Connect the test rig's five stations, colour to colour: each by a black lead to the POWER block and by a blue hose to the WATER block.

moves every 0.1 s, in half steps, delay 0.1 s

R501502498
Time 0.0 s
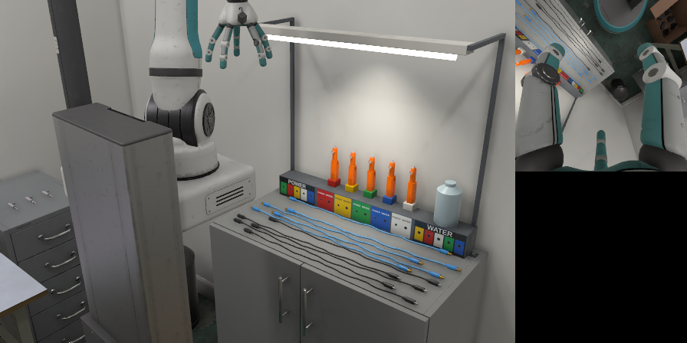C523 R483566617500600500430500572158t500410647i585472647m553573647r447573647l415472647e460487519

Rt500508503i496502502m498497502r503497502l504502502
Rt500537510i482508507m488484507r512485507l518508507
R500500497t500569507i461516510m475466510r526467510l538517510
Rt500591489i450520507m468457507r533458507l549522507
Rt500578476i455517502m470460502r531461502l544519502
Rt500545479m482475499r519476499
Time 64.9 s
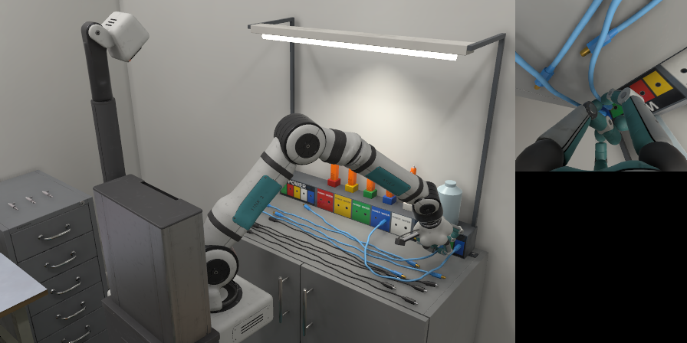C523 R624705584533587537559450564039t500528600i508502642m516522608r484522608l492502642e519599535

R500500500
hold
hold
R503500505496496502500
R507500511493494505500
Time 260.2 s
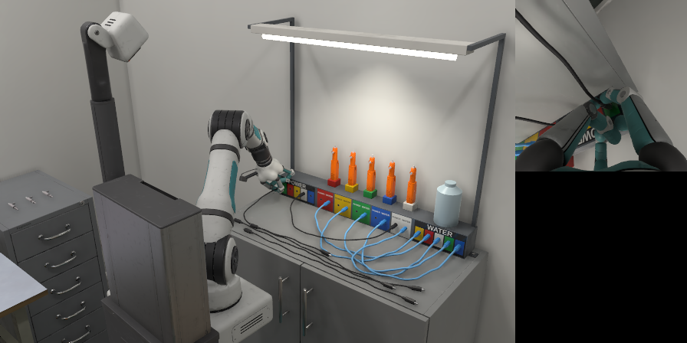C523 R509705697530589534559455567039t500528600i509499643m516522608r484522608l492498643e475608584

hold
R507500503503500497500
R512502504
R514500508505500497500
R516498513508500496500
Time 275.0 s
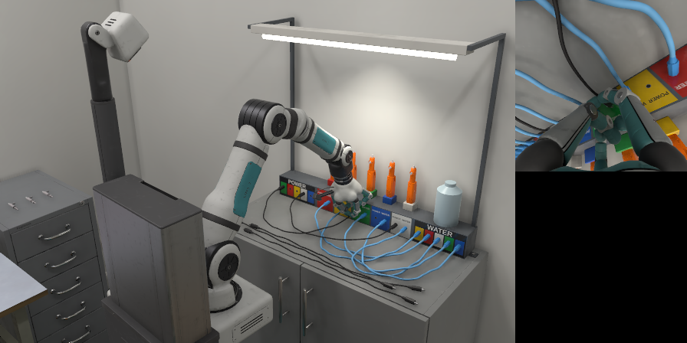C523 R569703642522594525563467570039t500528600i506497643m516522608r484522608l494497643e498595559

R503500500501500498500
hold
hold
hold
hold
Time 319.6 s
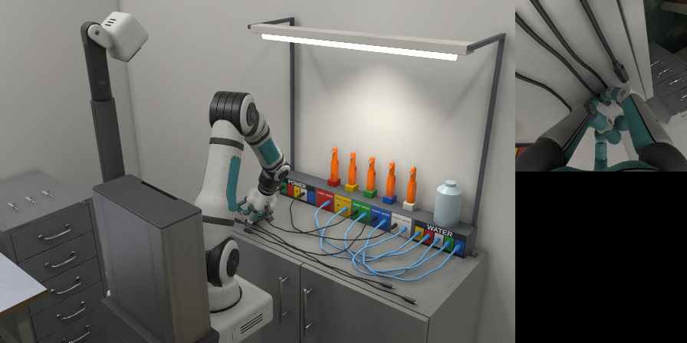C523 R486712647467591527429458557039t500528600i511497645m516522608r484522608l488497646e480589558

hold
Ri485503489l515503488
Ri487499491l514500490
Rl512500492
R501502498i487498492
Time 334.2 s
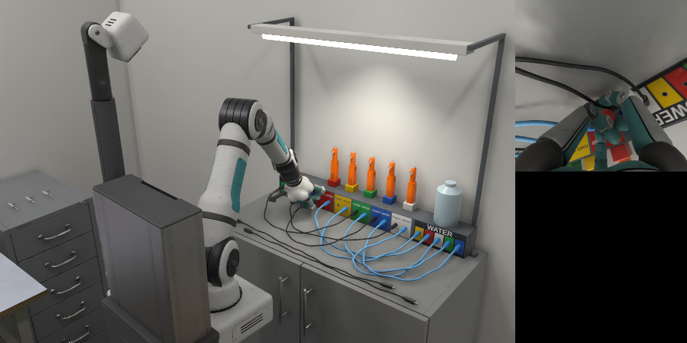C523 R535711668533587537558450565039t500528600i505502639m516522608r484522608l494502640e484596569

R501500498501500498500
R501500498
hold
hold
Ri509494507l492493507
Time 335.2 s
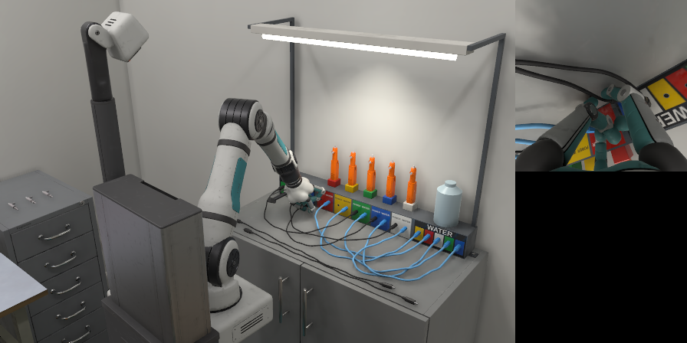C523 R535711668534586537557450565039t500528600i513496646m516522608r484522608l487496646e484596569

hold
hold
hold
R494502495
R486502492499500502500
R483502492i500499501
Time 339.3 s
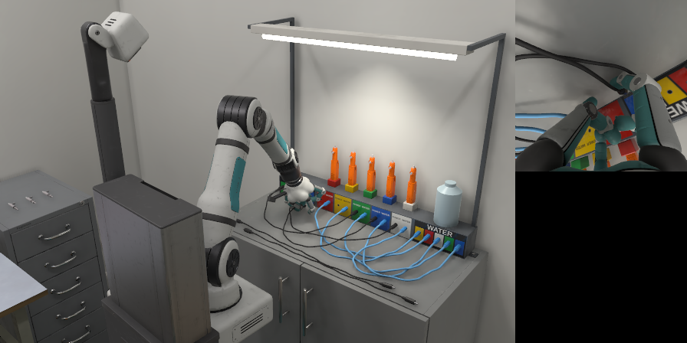C523 R534709663531588535559453566039t500528600i534489646m516522608r484522608l486496647e483593565

hold
hold
hold
Ri489504502l497499500
hold
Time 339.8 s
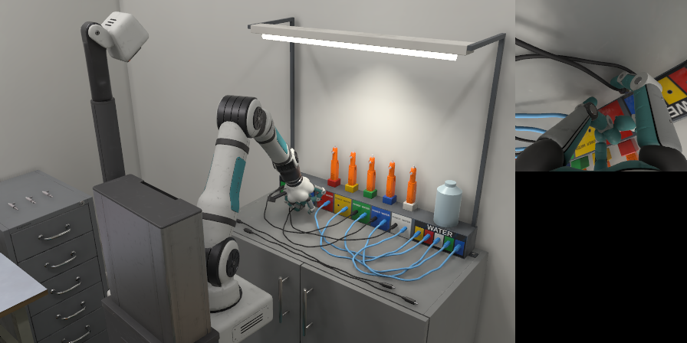C523 R534709663531588535559453566039t500528600i535489646m516522608r484522608l486496647e483593565

Ri488504501
Ri489504498
hold
hold
hold
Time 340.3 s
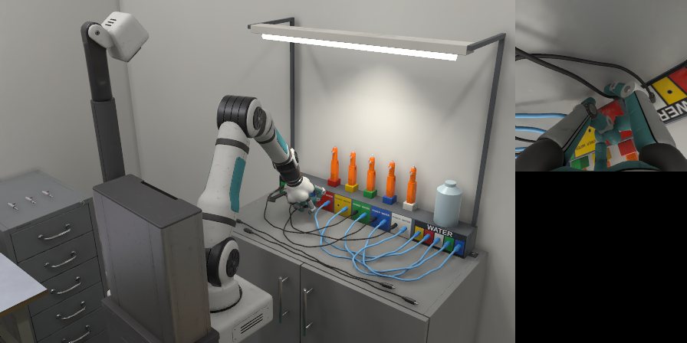C523 R534709663531588535559453566039t500528600i519494647m516522608r484522608l483495647e483593565

hold
Ri499500500
hold
hold
R499506504501500498500
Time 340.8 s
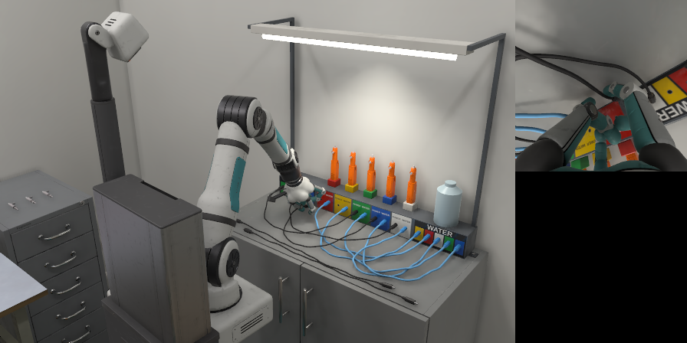C523 R534709663531588535559453566039t500528600i518494647m516522608r484522608l483495647e483593565

R498512512504500495500
R499512514507500495500
R499510514505500497500
R502508514504500498500
R506506512
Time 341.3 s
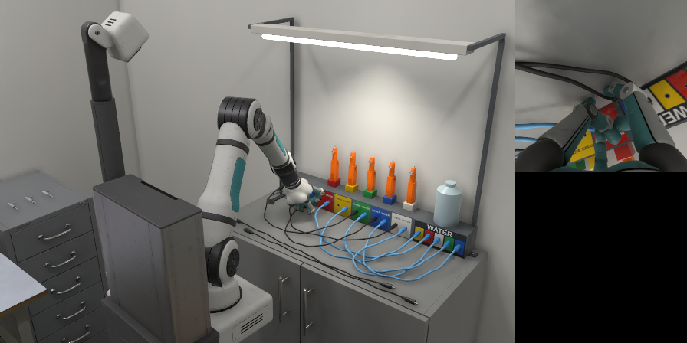C523 R534711667534586538557449564039t500528600i517495646m516522608r484522608l483495647e483595568

R508504509501500498500l499498500
R508504509501500498500i502499501l497497500
R508504509501500498500i503498502l496496501
R509504508501500498500i504498502l495496502
Ri505497502
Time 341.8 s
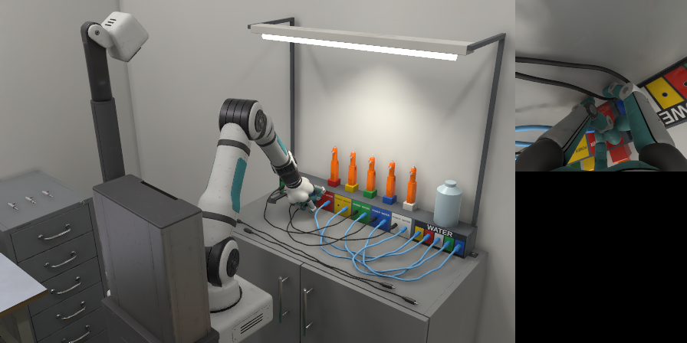C523 R536711670535585539557447563039t500528600i517495646m516522608r484522608l483493646e484597569

R503506500i505498502l495499503
hold
hold
hold
R497506495
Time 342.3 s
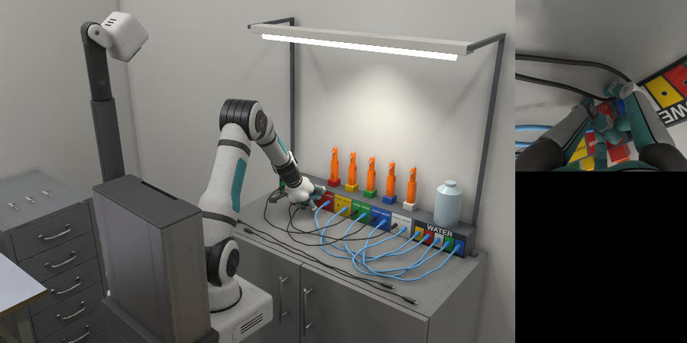C523 R536711670536585540556447563039t500528600i518494647m516522608r484522608l482494647e484597570

R492506494499500502500
R488506493
R489504491497500503500
R492504494
hold
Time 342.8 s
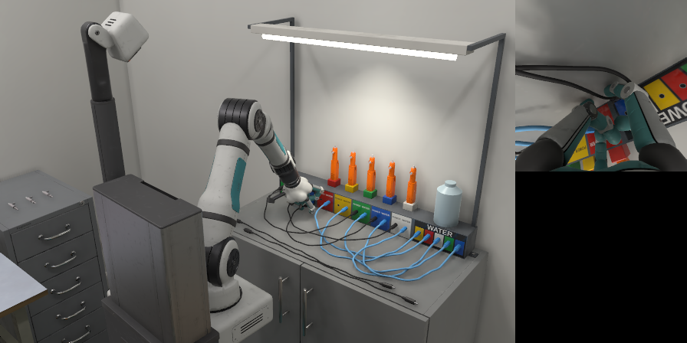C523 R534711669534586539557448564039t500528600i519495647m516522608r484522608l479496648e484596569

hold
hold
R499504489501500506500i496499499l507498498
R497500482502500510500i495499498l510497497
R498498480504500511500i493499498l512495496
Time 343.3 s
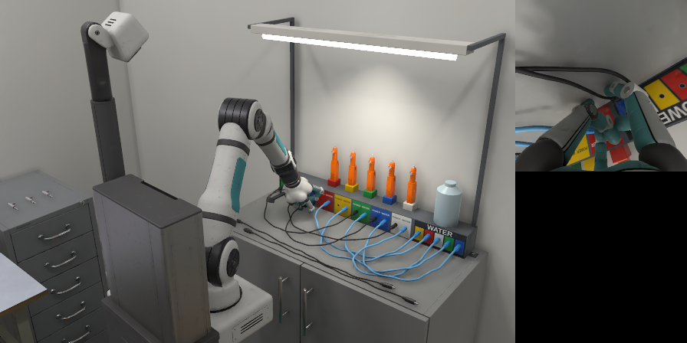C523 R534711668532586539558449563039t500528600i518494647m516522608r484522608l482495647e484596569

R500496484504500511500i497500499l507497497
R500496487504500511500i501501500l498501500
R501496493505500509500i503501501l494503502
Rl493502503
hold
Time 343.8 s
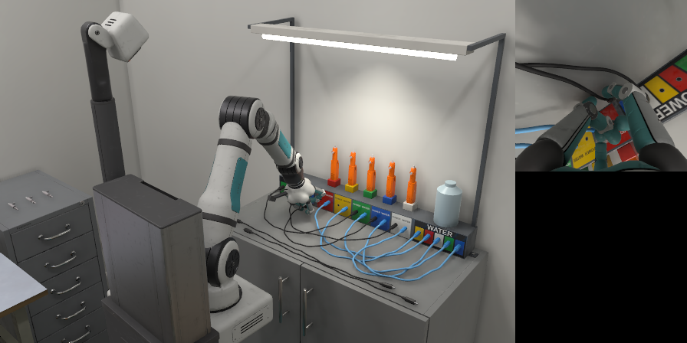C523 R533710665524587543563452561039t500528600i516494646m516522608r484522608l486494645e485594565

Rl498500501
hold
R500498497503500505500
R501496496507500511500
R502496494507498511500
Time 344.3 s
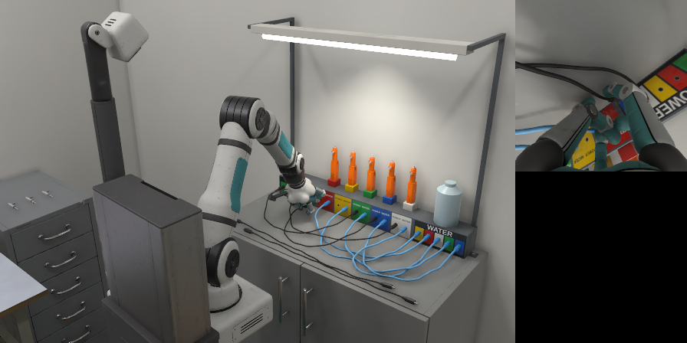C523 R533709665521587545565453560039t500528600i517494647m516522608r484522608l483494647e486593564

R501498496508498509500
R500498497508500509500
R503498497505500509500
R503498497505500509500
R501498496508500509500
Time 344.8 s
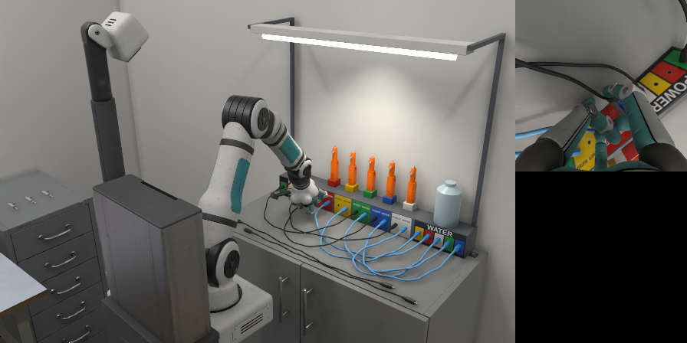C523 R533709665514586550568455558039t500528600i517494647m516522608r484522608l483494647e487593563

R501496496508500509500
R501496496505500509500
R500500497503498505500
hold
hold
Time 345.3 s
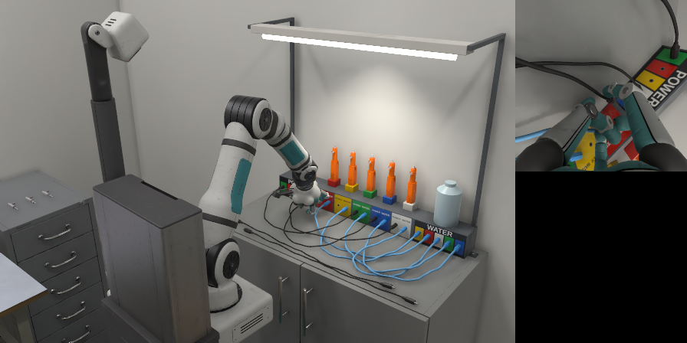C523 R533708664508584554571457556039t500528600i517494647m516522608r484522608l483494647e489593561

hold
R503502505503502500500
R508506512505504497500
R510508513504502495500
R508506512504502495500
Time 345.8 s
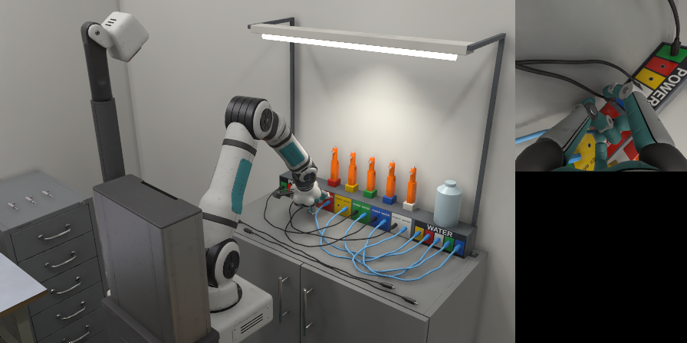C523 R535709667510582556571455554039t500528600i517494647m516522608r484522608l483494647e489594563

R507502511505502497500
R505500509505502497500l499501500
R508500509
R507502508503500497500
R505502504l500501500
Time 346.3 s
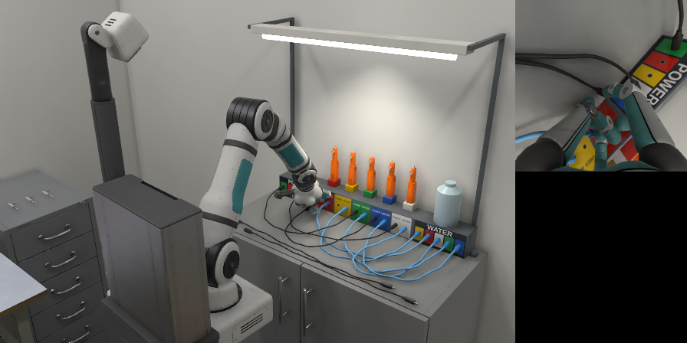C523 R537709670514580558570451551039t500528600i517494647m516522608r484522608l483494647e490595564

hold
hold
Ri497501500l504502500
hold
hold
hold
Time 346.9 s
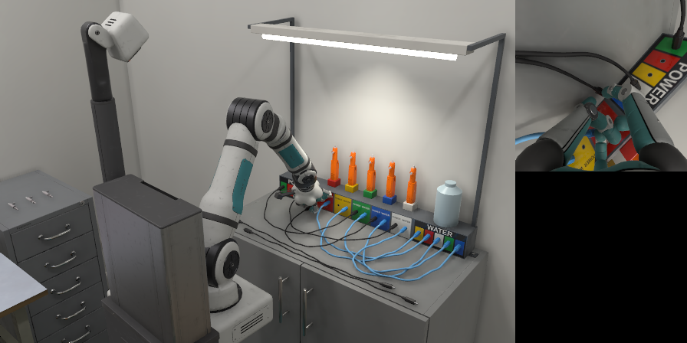C523 R537709670514580559570450551039t500528600i514495647m516522608r484522608l486495647e490595564

hold
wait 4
R497500500497500497500
R497500500494500495500
R497500500492498494500
R497500500492498494500
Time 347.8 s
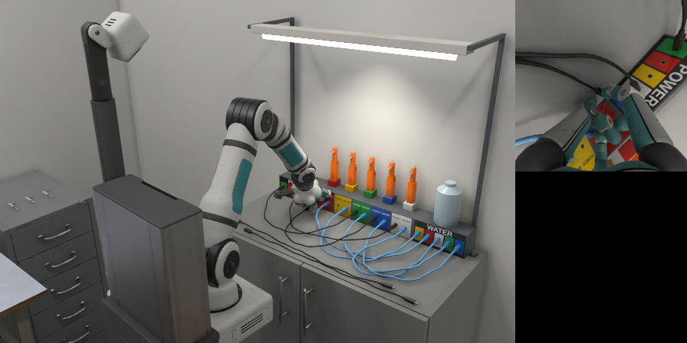C523 R537709670515581557569450553039t500528600i514495647m516522608r484522608l487495647e489595565

R494498501491500492500
R494498501489500491500
R496498499489500491500
R496498499486500492500
R494498501482500488500
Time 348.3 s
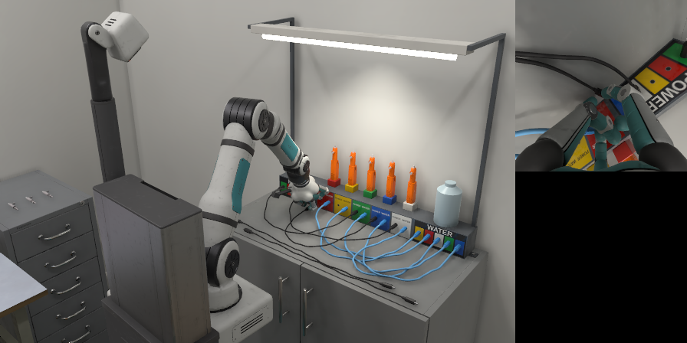C523 R536709670521585549565450558039t500528600i514495647m516522608r484522608l486496647e487595566

R493498502480500484500
R494506501483500486500
R497516500489500491500
R498522499
R500520497498500499500
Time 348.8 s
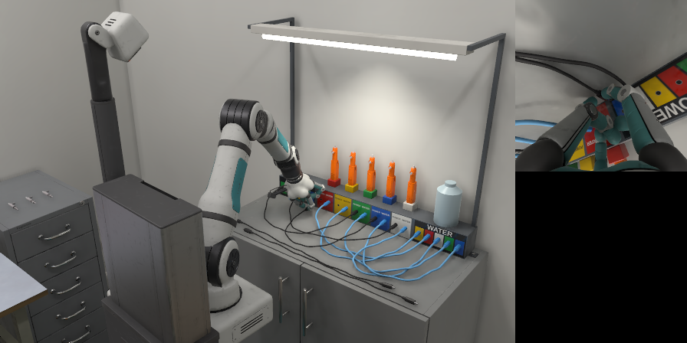C523 R534710671531588536559453565039t500528600i514495647m516522608r484522608l487496647e485597570

R500512497
Rl499498501
Ri501497502l498496501
Ri501496502l497495502
Ri490500498l511500496
Ri478505484l522505485
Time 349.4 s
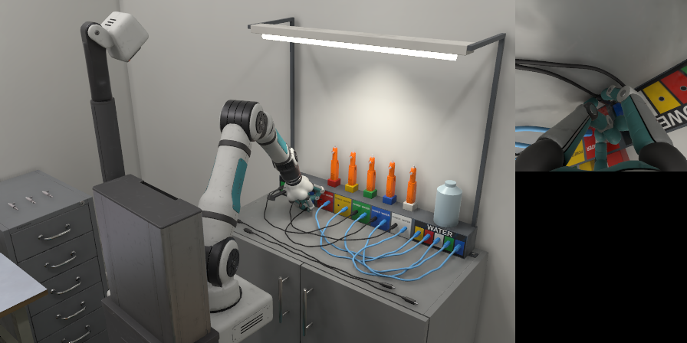C523 R534712671531588535559453566039t500528600i512497646m516522608r484522608l487497646e485598571

Ri479505485l520505486
Ri484502488l515503489
Ri487499491
Ri488499492
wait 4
R495492491
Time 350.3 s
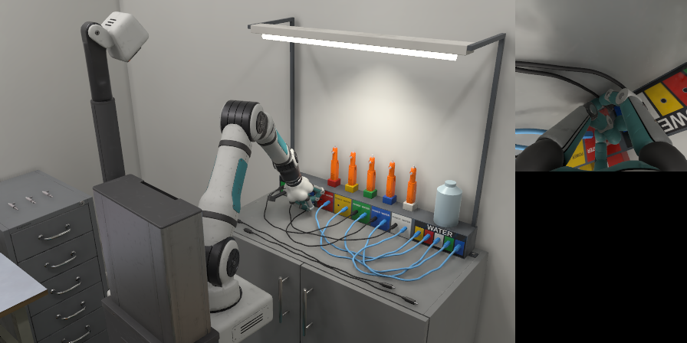C523 R534712671531588535559453566039t500528600i506500642m516522608r484522608l493500642e485598571

R487482484
R485472493496500502500
R485470506492500507500
R486472514491500508500
R489478514492500507500
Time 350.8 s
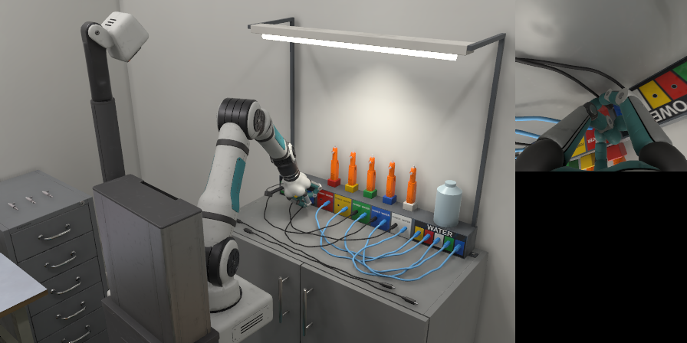C523 R531707670529590532560457567039t500528600i506500642m516522608r484522608l493500643e483596569

R495488509496500505500
hold
hold
hold
R503500500496500505500
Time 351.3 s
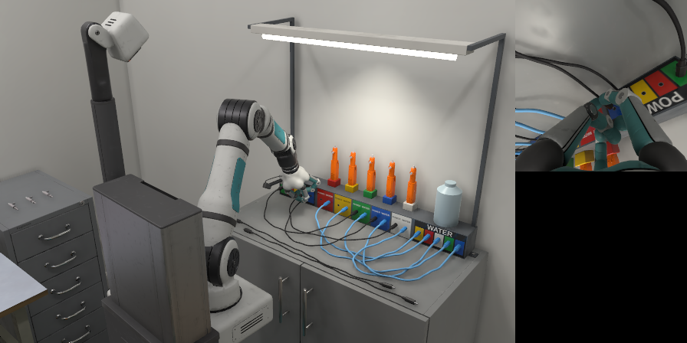C523 R530704672526592529562461569039t500528600i506500642m516522608r484522608l493500643e483597570

R506500502491500508500
R506500505491500508500
R505500507493500505500
R506500505
R506500502499500502500
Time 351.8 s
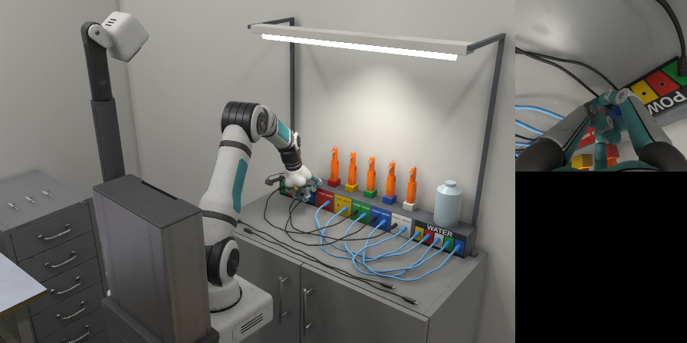C523 R531704673521595523564469571039t500528600i506500642m516522608r484522608l493500643e485600573

R506500502
R505500504
R505500504505500497500
R505500504507500495500
R503498503505500497500
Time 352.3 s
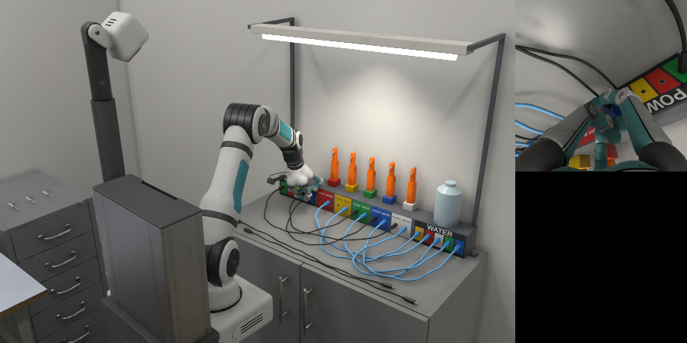C523 R532704674521595524563468571039t500528600i506499643m516522608r484522608l494498643e486601574

hold
hold
hold
hold
R501500498
hold
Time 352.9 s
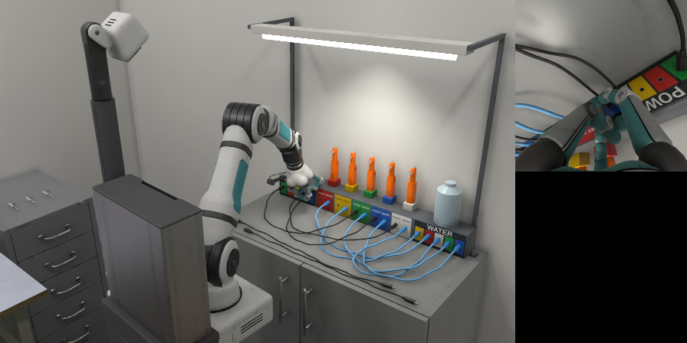C523 R533704675522594525563466570039t500528600i506498643m516522608r484522608l494497643e486600574

hold
R503500503504498495500
R505500504506498492500
R506498505508500493500
R508498506507500495500
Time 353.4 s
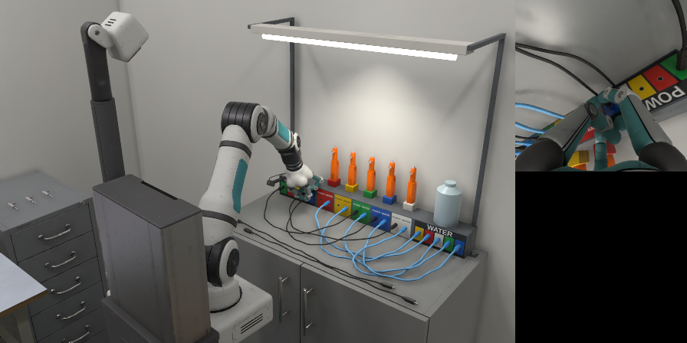C523 R533704675525593528561462569039t500528600i506496643m516522608r484522608l494496643e485600573

hold
hold
hold
R502500501
R500500497
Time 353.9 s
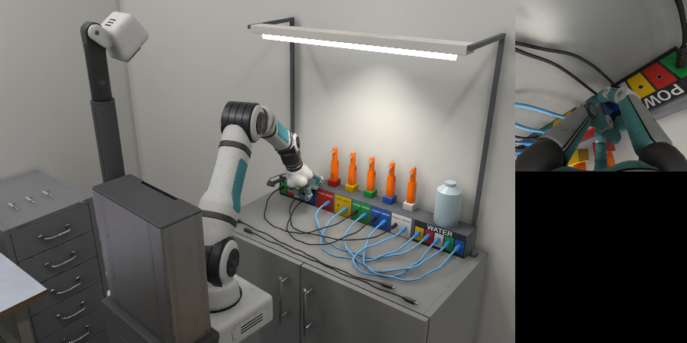C523 R533704676526592529561460569039t500528600i507495643m516522608r484522608l494495643e485599573

R498502496
R498502496
R498502499
hold
hold
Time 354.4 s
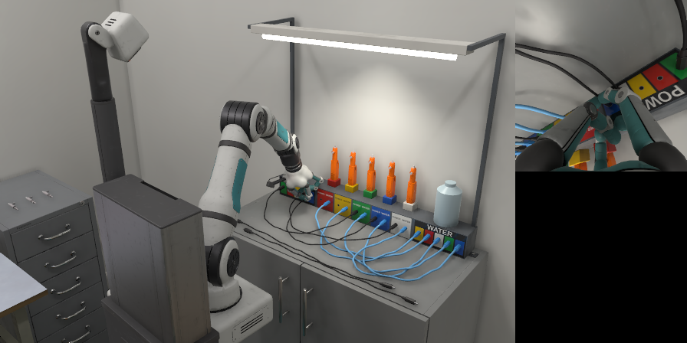C523 R533704675527592530561460569039t500528600i506497643m516522608r484522608l493497643e485599572

hold
Ri492501495l508502495
Ri511496501l489496500
hold
Ri511497500l489497500
Ri506499502l494499503
Ri500501503l500501504
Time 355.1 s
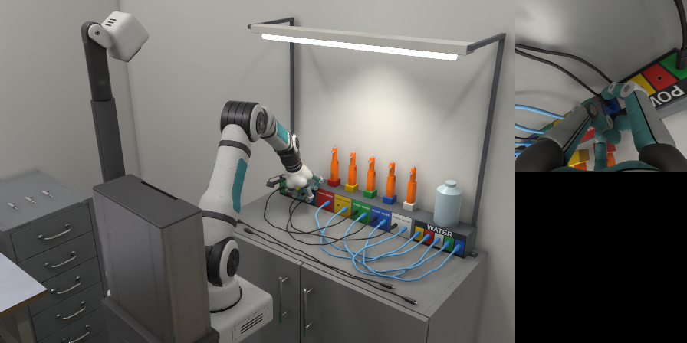C523 R533704675527592530561460569039t500528600i516494643m516522608r484522608l484494642e485599572

Ri496501503l504502502
Ri496501502l504501502
Rl503501501
Ri499501500
R500500497
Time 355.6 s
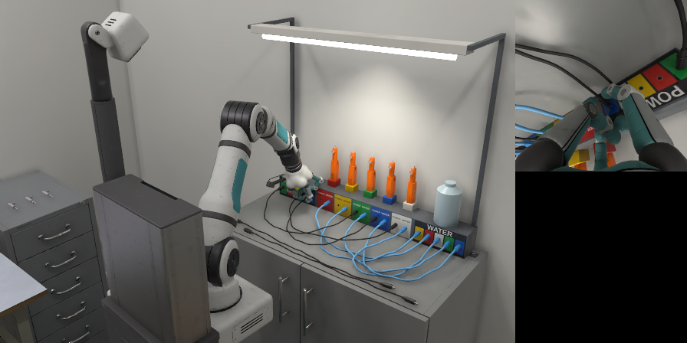C523 R533704675527592530561460569039t500528600i514495647m516522608r484522608l486495647e485599572

hold
hold
R501506498505502497500
R503510500509500492500
R501508498
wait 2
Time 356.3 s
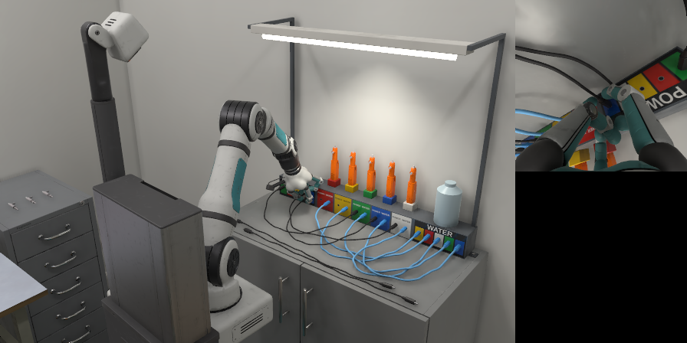C523 R533705675530589534559455567039t500528600i514496646m516522608r484522608l486496647e484598572

hold
hold
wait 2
R501500496i481506488l519506488
Ri478507485l522507485
Ri479506484l521507484
